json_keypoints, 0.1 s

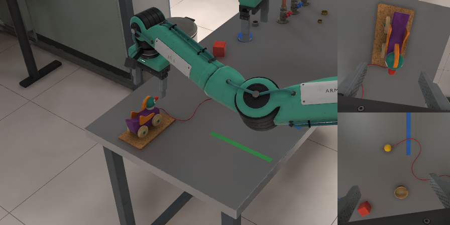R 616 48 1044, 0 0 -100, 0 100 0, 110. L 818 304 943, 12 -1 -99, 98 -13 12, 83. Camera 77 1238 1812, 46 -63 -63, -84 -53 -8
{"right": {"points": [616.4, 48.4, 1164.0, 616.1, -16.8, 1044.1, 616.1, 113.2, 1043.9]}, "left": {"points": [804.3, 305.1, 1062.1, 868.9, 297.9, 948.9, 767.7, 311.0, 937.0]}}

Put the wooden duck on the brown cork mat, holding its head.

{"right": {"points": [616.1, 48.4, 1164.2, 616.0, -16.7, 1044.3, 616.0, 113.3, 1044.1]}, "left": {"points": [800.3, 305.3, 1101.0, 868.0, 297.1, 988.0, 759.9, 311.3, 975.5]}}
